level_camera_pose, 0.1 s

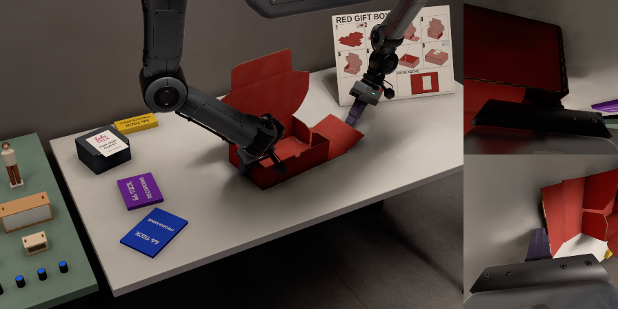R 366 1012 1568, -44 84 -31, -69 -53 -49, 0. L 29 1022 1339, -27 88 39, -82 0 -57, 13. Base. Camera 1045, -1 59 81, 100 1 0
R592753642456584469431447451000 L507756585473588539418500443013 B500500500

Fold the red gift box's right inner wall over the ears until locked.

R592758642454583468432444452000 L507757585471586542419500442004
